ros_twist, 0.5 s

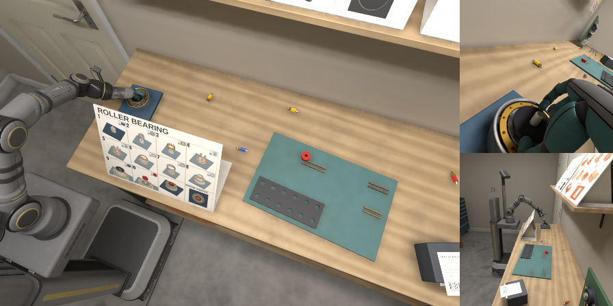R 587 -70 932, 35 -4 -94, 20 -97 12, 28, tips 14 12 91, 13 66 91, 5 38 52. Base. Camera 171 -681 1871, 32 18 -93, 37 -93 -5

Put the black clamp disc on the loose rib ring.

twist: {linear: {x: 0.001, y: -0.002, z: 0.000}, angular: {x: 0.00, y: 0.00, z: 0.00}}
gripper: {position: 0.025}
thumb: {thumb_x: 0.001, thumb_y: -0.007, thumb_z: 0.001}
index: {index_x: -0.001, index_y: 0.009, index_z: 0.003}
middle: {middle_x: 0.000, middle_y: 0.000, middle_z: 0.000}
cmd_vel: {linear: {x: 0.000, y: 0.000}, angular: {z: 0.000}}
